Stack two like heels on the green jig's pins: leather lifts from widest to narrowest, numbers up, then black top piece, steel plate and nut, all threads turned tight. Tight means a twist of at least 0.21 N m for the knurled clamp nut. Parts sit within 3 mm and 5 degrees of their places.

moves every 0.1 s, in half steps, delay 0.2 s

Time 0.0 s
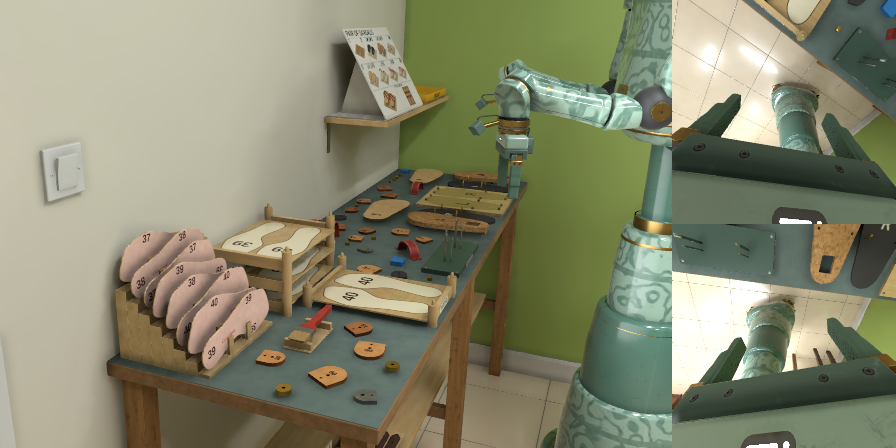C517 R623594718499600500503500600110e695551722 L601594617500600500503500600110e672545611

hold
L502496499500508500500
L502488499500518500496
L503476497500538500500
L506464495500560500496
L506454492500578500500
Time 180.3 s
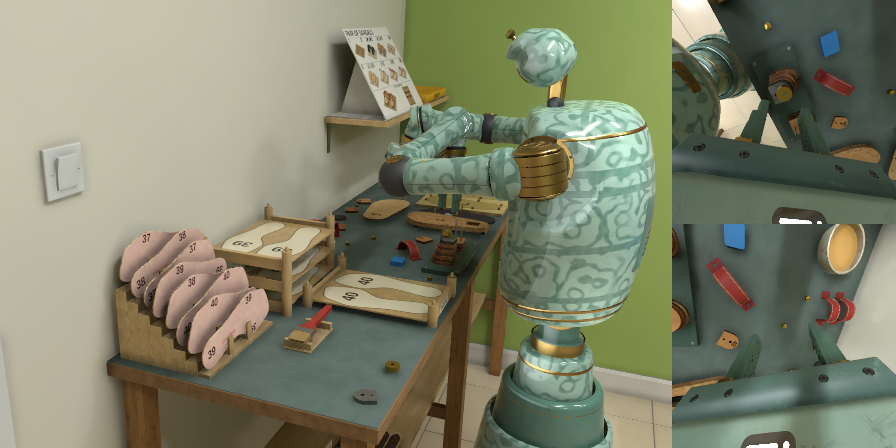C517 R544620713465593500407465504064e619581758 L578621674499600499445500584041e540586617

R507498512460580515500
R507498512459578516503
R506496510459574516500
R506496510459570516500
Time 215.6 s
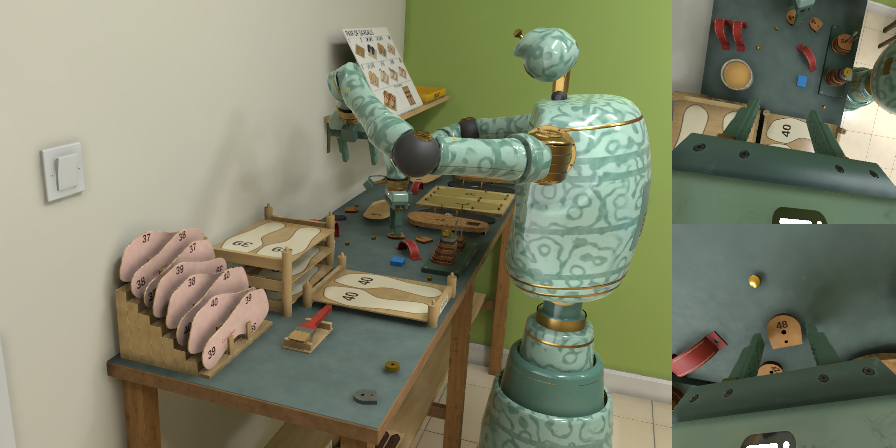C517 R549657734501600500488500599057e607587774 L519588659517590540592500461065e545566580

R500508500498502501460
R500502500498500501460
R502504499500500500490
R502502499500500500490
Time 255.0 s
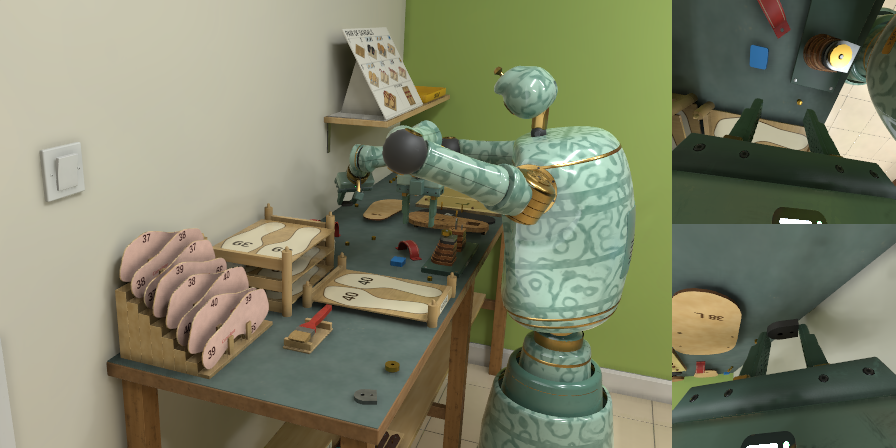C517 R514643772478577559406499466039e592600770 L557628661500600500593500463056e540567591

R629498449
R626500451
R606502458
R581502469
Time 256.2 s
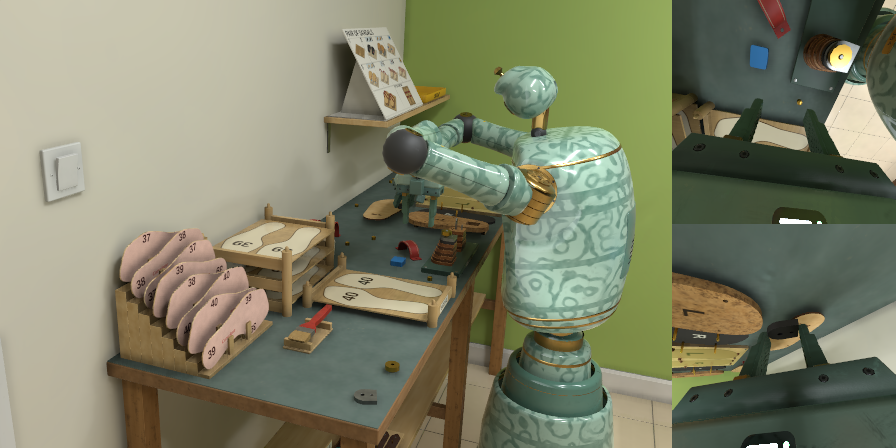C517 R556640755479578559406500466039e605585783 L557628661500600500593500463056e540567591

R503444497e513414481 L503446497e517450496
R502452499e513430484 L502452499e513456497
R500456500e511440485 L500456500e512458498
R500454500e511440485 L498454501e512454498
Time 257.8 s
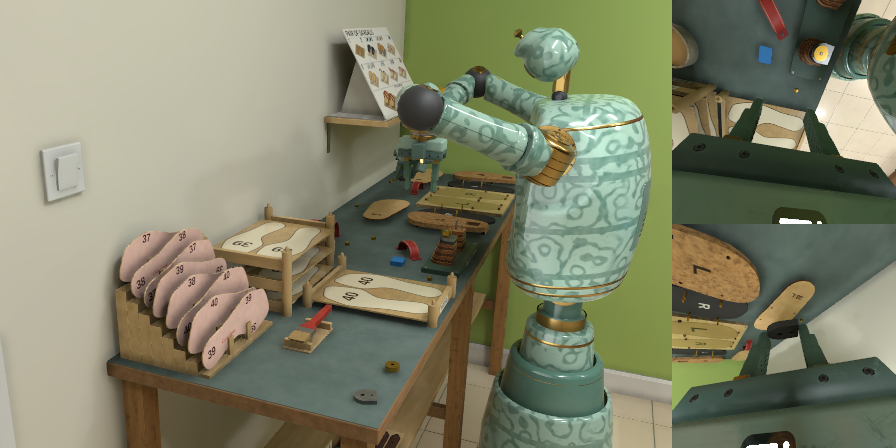C517 R555618755479578559406500466039e610548774 L558606661500600500593500463056e546545590

B485523501
B480530501
B477535501
B475538502
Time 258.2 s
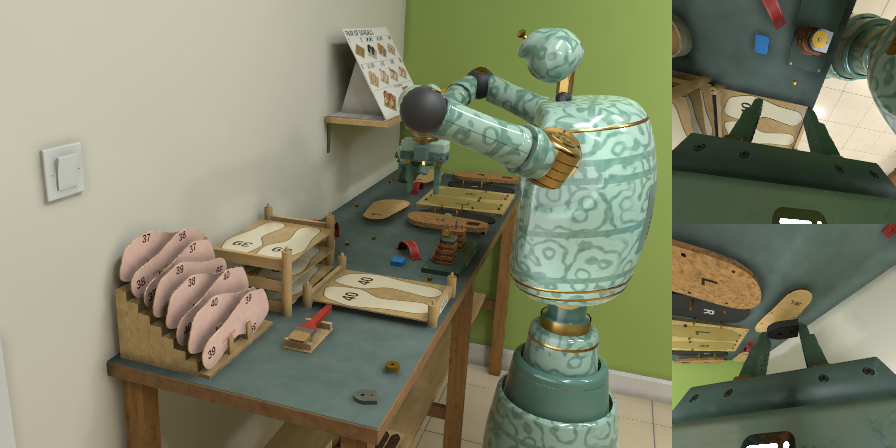C517 R557618747478578559406500466039e611548768 L559606653500600500593500463056e548545584

B475540502
B475540502
B476537501
B478533501
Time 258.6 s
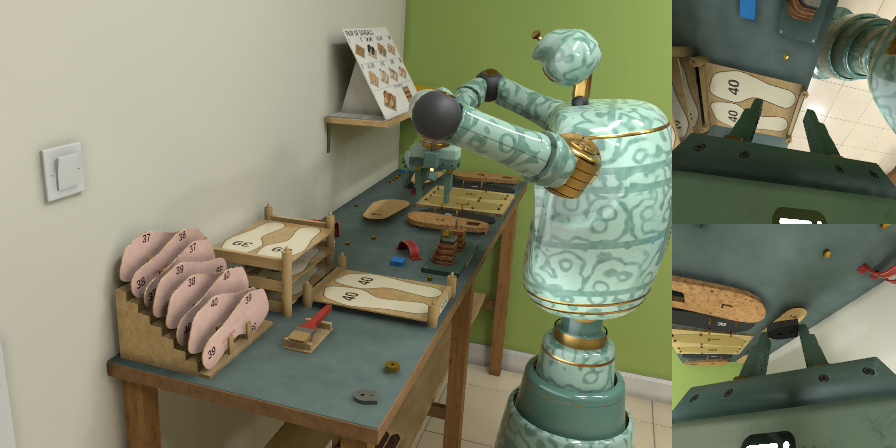C517 R560618728478578559406500466039e614548750 L562606634500600500593500463056e551545565

B482527501
B487520501
B492512501
hold
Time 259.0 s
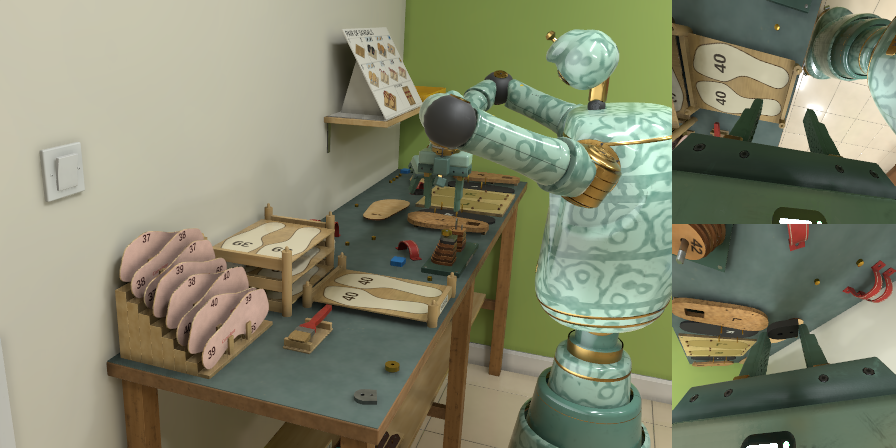C517 R563618712478578559406500465039e617548733 L566606618500600501593500464056e555545548

hold
hold
hold
hold
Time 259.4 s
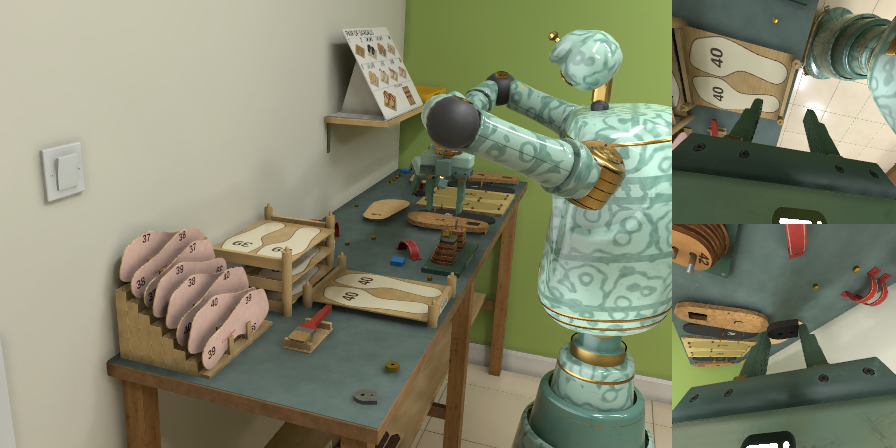C517 R563618710478578559406500465039e617548729 L566606616500600500593500464056e556545545

hold
hold
R503500500495506504500 L498512494500496500500
R507500499489512509500 L491528484500490500497
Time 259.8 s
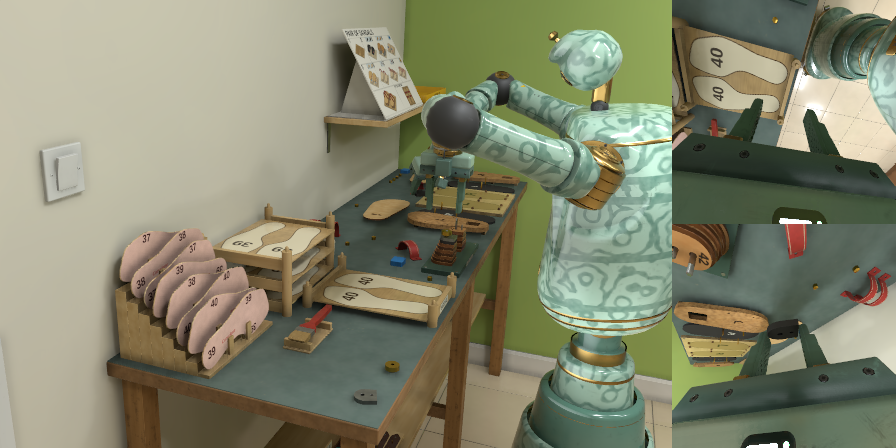C517 R563618710478578559406500465039e617548730 L566606616500600500593500464056e556545545

R512500498480524517500 L483554470500480500500
R516500500470536523500 L475574461500472500500
R518502500464548528500 L471590454500468500500
R521502500460558531500 L470592452498466501500
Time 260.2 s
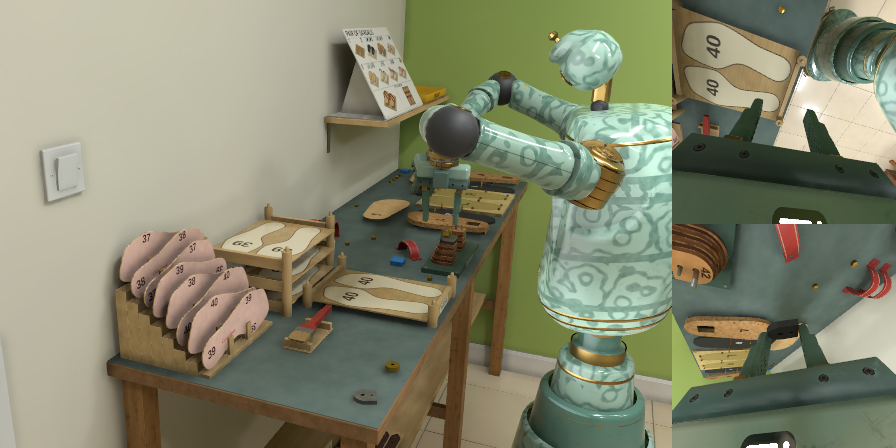C517 R564618710478582553403488478039e619548732 L563614612500600500596500473056e555548542

R521502500458566530500 L475580458498470501497
R521500500455572530500 L480560467498478501500
R523500502455576527500 L490534482501488502500
R524502501458578525500
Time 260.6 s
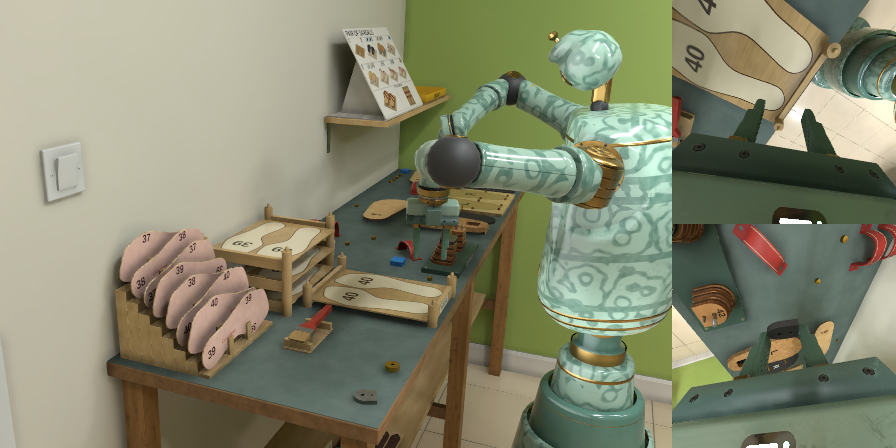C517 R568619710478590537409467526039e628549739 L558631603501600500600499495050e556560533

R524502501457580520500 L500500500
R523500499456580516500 L500498500
R523500499456578513500
R523500499458576509500
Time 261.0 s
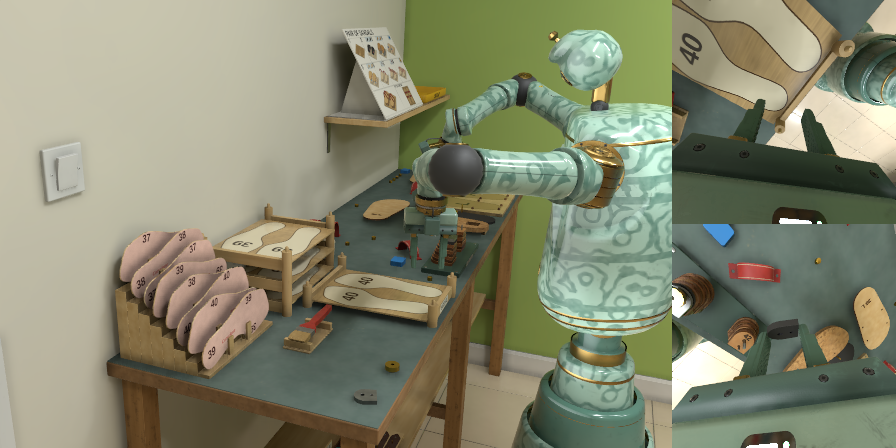C517 R573619710478595520445471579039e637550745 L557634602500600500600500499050e556563531

R524500501458574506500
R523498502457572502500
R524498501457572499500
R523498499459574495500
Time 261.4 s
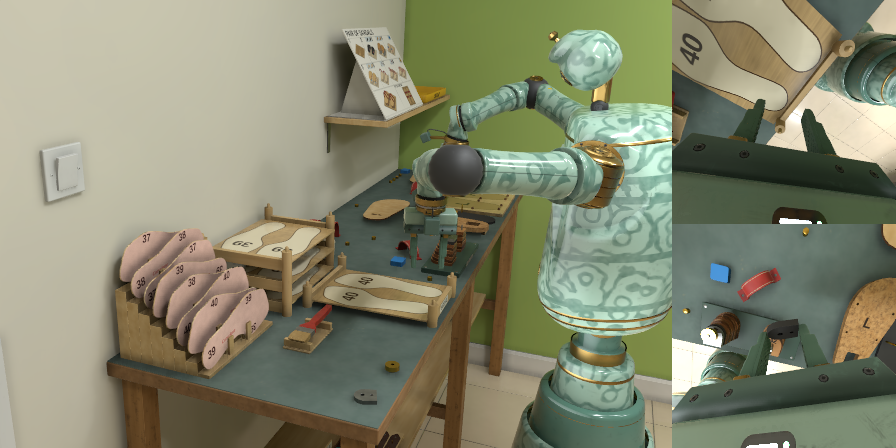C517 R578620710477597502497498600039e647553749 L557634602500600500600500498050e556563531

R523498499458576491500
R521498500456576488500
R523500502456578485500
R523504502456580479500e543510508
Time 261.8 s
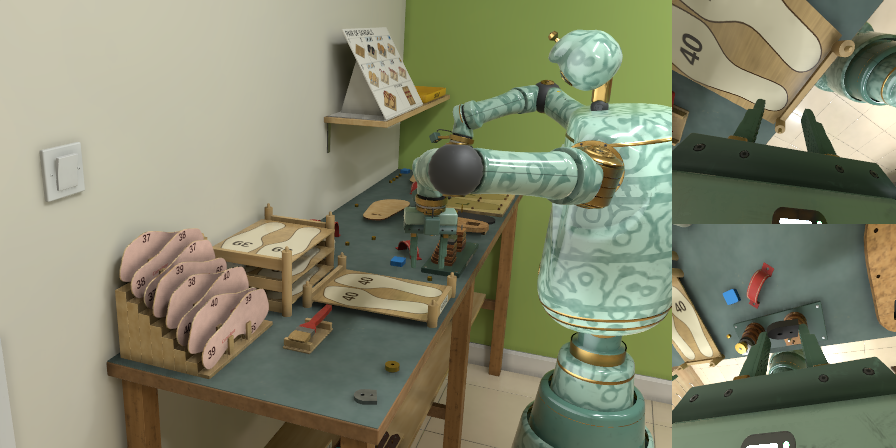C517 R582619710477596484549525584039e656556753 L557634602500600500600500498050e556563531

R523508499457578476500e535510504
R521512498456576472500
R521516500456572469500
R523518502456568469500
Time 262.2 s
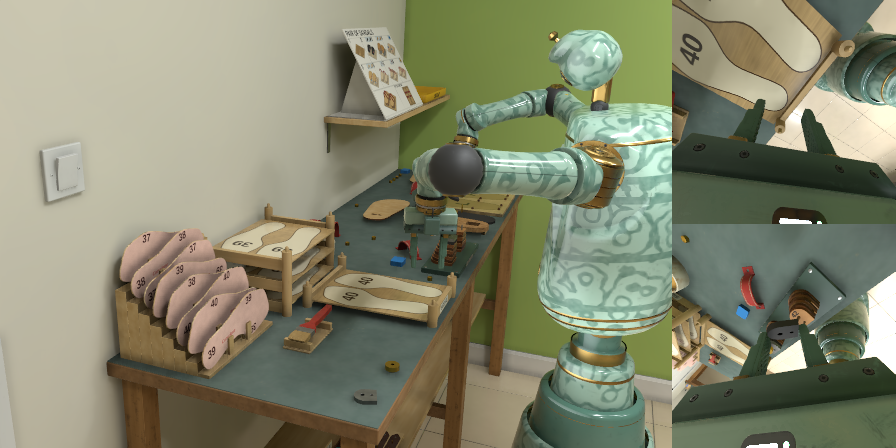C517 R587621710477591466588534533039e665559754 L557634602500600500600500498050e556563531

R521518500459560469500e532530504
R520516499461552473500e527528501
R516512500467540476500e523526502 Le502500499
R513508500476528481500e517520501
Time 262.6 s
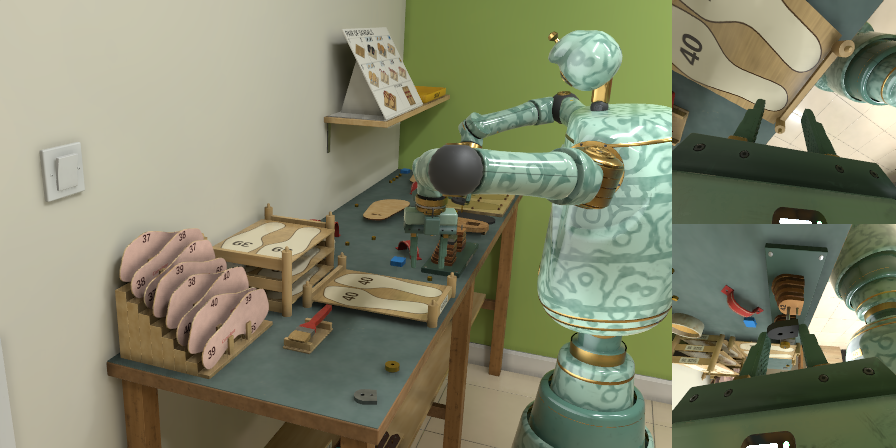C517 R591624710477583450597515481039e672564755 L557634602500600500600500498050e556563531

R508506501487514490500e507514499
hold
R500498500500500500500
hold
